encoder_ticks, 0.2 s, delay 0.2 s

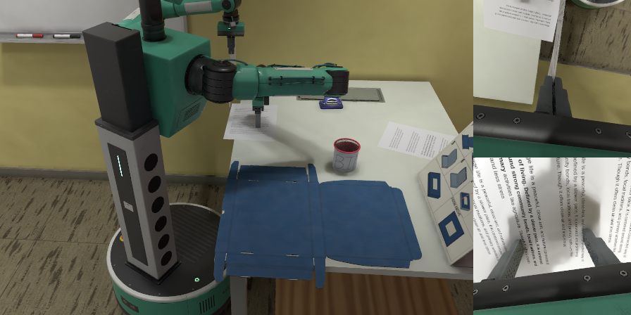R joints 80 41 -104 120 72 -76 -40, 452 -151 13, 0 0 -100, 85 53 0, 85. L joints 91 24 -79 102 94 -101 -71, 535 44 250, -1 1 -100, -51 86 1, 2. Torso joints 548. Base. Camera -950 -1055 1030, 65 48 -59, 58 -82 -2
2959,2520,859,3413,2870,1184,1588,85,3086,2322,1148,3214,3116,895,1244,2,548,0,0,2048

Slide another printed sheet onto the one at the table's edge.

2955,2505,860,3409,2864,1188,1578,85,3086,2322,1149,3214,3116,895,1244,0,548,0,0,2048
